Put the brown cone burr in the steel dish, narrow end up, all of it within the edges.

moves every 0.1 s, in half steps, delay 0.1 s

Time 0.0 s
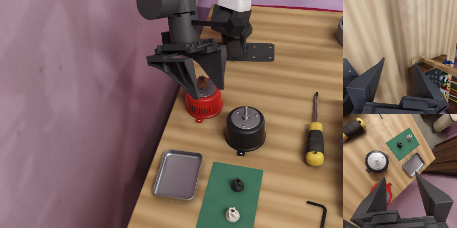C548 R505648391508587451441465428075 L675647389506590456438469428075

hold
R500500500498486508500
R500500500497462521500
R501500498493432537500
R498500499490410552500
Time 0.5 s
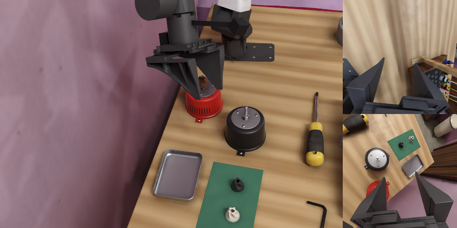C548 R505648391508587451455460420075 L675647389506590456438469428075

R498500499489396558500
R498500499489390562500
R498500499489390565500
R498500499489390565495
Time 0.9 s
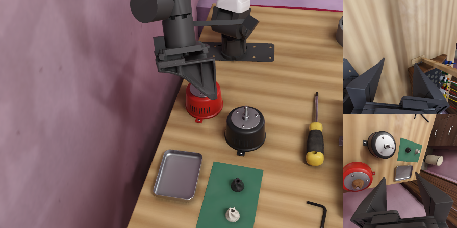C548 R505648391509587451529451418075 L675647389506590456438469428075

R495498513496416553500
R494496536507452538488
R492492560516480529500
R486490575520494527485
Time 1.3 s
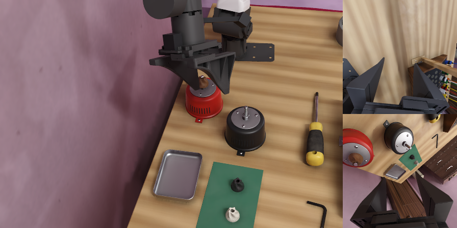C548 R504648395505589454575467443075 L675647389506590456438469428075

R484492580521496528500
R485496581521496528500
R487502573521496525500
R491508561516496520500
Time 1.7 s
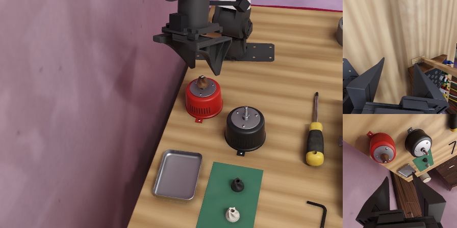C548 R502646409490594466581488442060 L675647389506590456438469428075

R495512543512496516500
R497512526509498509500
R497508514
hold
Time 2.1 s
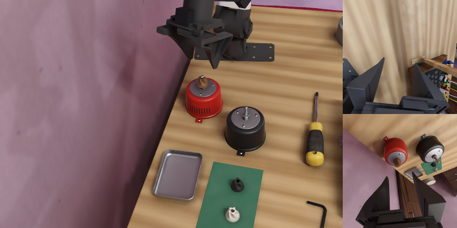C548 R501648416482594472582499442060 L675647389506590456438469428075

hold
R500504504504498502493
R497518501508494502500
R495536497513492501490
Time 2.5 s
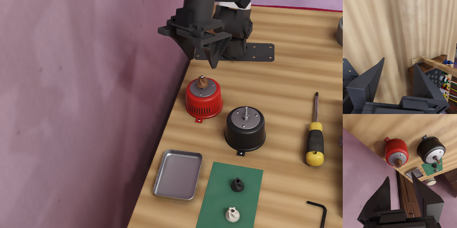C548 R501649416482595474582500443053 L675647389506590456438469428075

R494550494516490500500
R493554496514490499491
R496548498509492500500
R498534499506494501500
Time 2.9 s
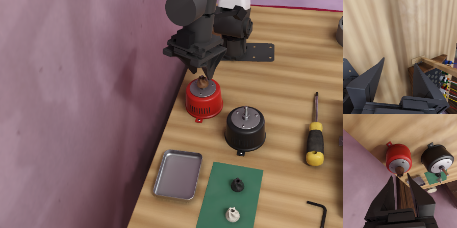C548 R500657415485597481585503448037 L675647389506590456438469428075

R498522499
R496512498
hold
R498502499499500502500
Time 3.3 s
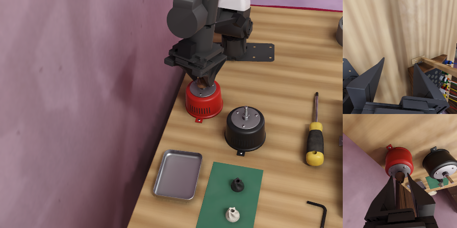C548 R500661415485597483586504449037 L675647389506590456438469428075

hold
R497500501499500502463
hold
R498502499
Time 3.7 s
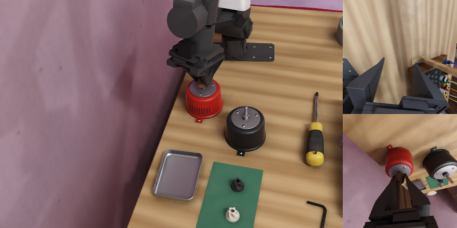C548 R500661415485597482586504449025 L675647389506590456438469428075

R498502499
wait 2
R498494499501500503507
R500484500
R500472500
R500462500500500500500
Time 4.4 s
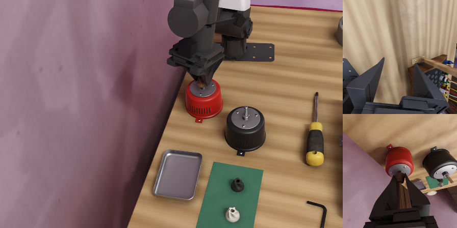C548 R500660415484597483586505450025 L675647389506590456438469428075

R500454500
R499452497
R495460479
R487472457500498500500
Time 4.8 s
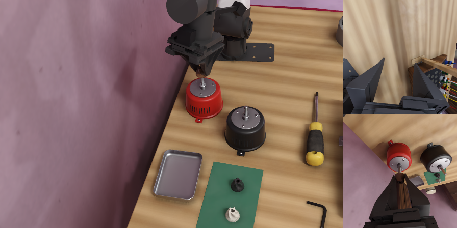C548 R500652415484597483586505450025 L675647389506590456438469428075

R479484429500494500500
R473494408500488500500
R467502393498484499500
R467510390498484499500
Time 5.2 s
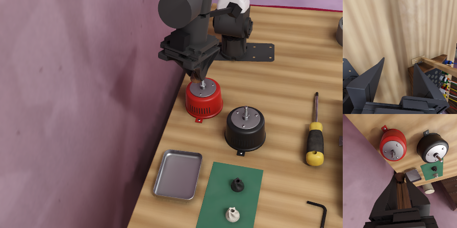C548 R497649404485597483588505453025 L675647389506590456438469428075

R466518392498484499500
R466526392498482499500
R469538399498482499500
R472552405498482499500
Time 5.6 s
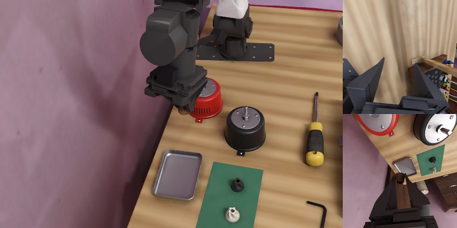C548 R490651385487597481592505462025 L675647389506590456438469428075

R478568420498486499500
R484580434498488499500
R489576458
R494564478
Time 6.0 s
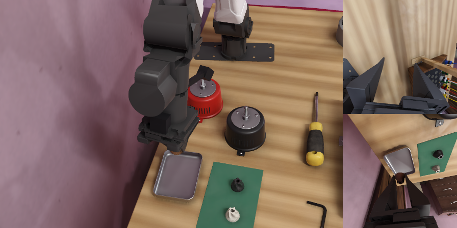C548 R486663370490597480595504470025 L675647389506590456438469428075

R499544490
R502526496
hold
R503506499500498500500
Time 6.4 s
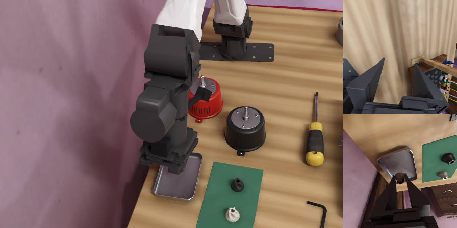C548 R485672367490597479596504471025 L675647389506590456438469428075

hold
hold
R502512496
R502520496
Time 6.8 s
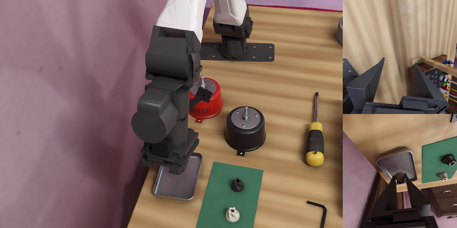C548 R485672367490597479596504472025 L675647389506590456438469428075

R502524496
R502524496
R502520496
R502514496
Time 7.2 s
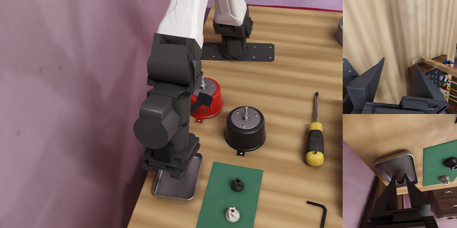C548 R485675367490597479596504472025 L675647389506590456438469428075

R501506498
R501500498
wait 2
R501500498500500500515
hold
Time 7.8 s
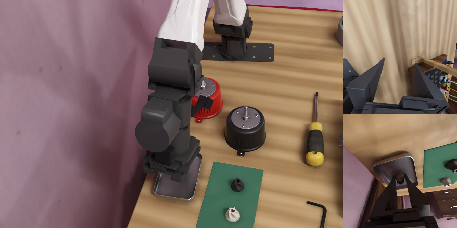C548 R486677367490597479596504472025 L675647389506590456438469428075

hold
hold
R502494501
R502484501
R501466503497500501503
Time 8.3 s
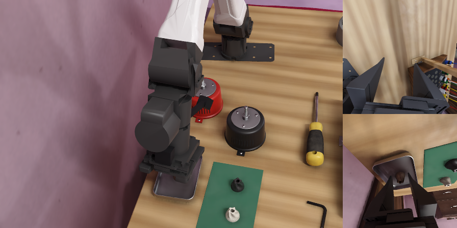C548 R486676367490597479596504472040 L675647389506590456438469428075

R503446504
R504430509496500503509
R507416517
R510416524497500501506
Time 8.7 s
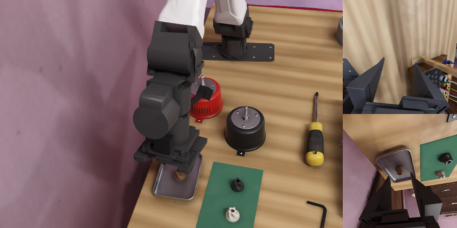C548 R486668367489597478596504472052 L675647389506590456438469428075

R513426526497500501500
R513442526497500501500
R511458522
R507474515
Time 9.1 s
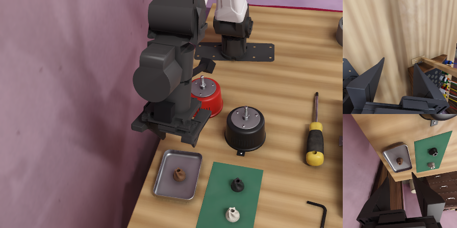C548 R488655372488596476596505472058 L675647389506590456438469428075

hold
R503494504500500500503
hold
hold
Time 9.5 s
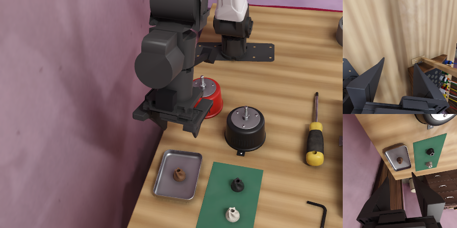C548 R489652373488596475596505473059 L675647389506590456438469428075

hold
hold
hold
hold
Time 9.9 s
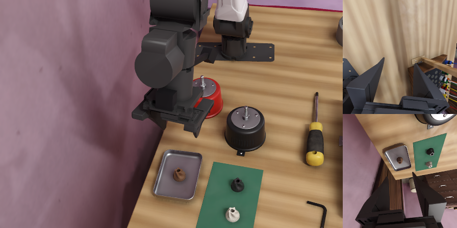C548 R489652373488596475596505473061 L675647389506590456438469428075

hold
hold
hold
hold
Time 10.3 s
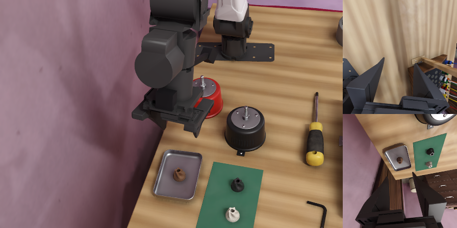C548 R489652373488596475596505473061 L675647389506590456438469428075

done
